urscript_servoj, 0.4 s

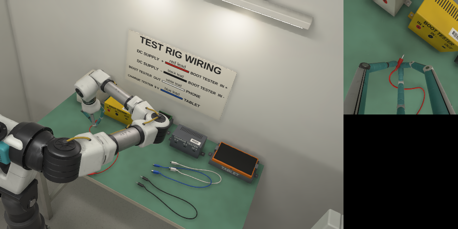R joints 76 28 -84 101 -119 87 -18, 528 -4 71, 27 0 -96, 2 -100 0, 4, tips 0 -17 199, 4 2 199, -4 3 198. Torso joints 391. Base. Camera -438 -610 1233, 71 18 -68, 37 -91 16
servoj([1.3199, 0.4824, -1.4636, 1.7651, -2.0770, 1.5116, -0.3155])
rq_move(249)
set_thumb([0.000, -0.017, 0.199])
set_index([0.004, 0.002, 0.199])
set_middle([-0.004, 0.003, 0.198])
set_torso([0.391])
set_base([0.000, 0.000, 0.0000])

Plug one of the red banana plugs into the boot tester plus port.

servoj([1.3002, 0.3950, -1.4569, 1.5583, -2.1153, 1.4928, -0.2621])
rq_move(234)
set_thumb([0.000, 0.001, 0.193])
set_index([-0.018, -0.011, 0.187])
set_middle([0.016, -0.009, 0.188])
set_base([0.000, 0.000, 0.0001])
